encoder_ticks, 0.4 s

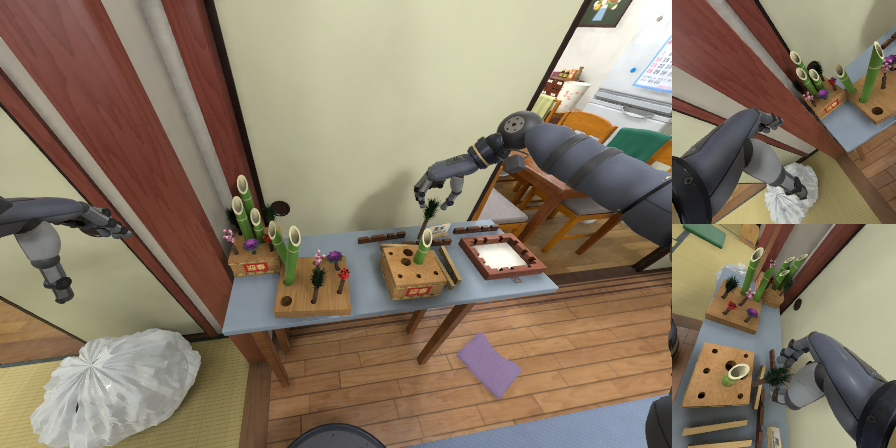R joints 95 54 -87 75 121 -73 -52, 602 -271 252, 0 2 -100, 34 94 2, 37, tips 15 19 124, 24 71 126, 7 72 126, -10 42 59, -22 41 53. L joints 100 94 -64 136 90 -89 42, 377 359 332, 0 0 -100, -100 0 0, 96, tips 15 12 123, 21 -106 124, 4 -106 125, -13 -107 122, -28 -104 102. Torso joints 639. Camera 142 10 602, 74 -4 -67, -5 -100 1
3127,2666,1061,2902,3421,1222,1456,37,15,19,124,24,71,126,7,72,126,-10,42,59,-22,41,53,3188,3112,1323,3591,3075,1039,2527,96,15,12,123,21,-106,124,4,-106,125,-13,-107,122,-28,-104,102,639

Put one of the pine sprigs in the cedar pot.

3115,2718,1037,2951,3412,1257,1459,22,15,27,123,24,68,125,6,68,125,-10,42,58,-21,41,53,3189,3111,1324,3589,3076,1038,2526,96,15,12,123,21,-106,124,4,-106,125,-13,-107,122,-28,-104,102,638
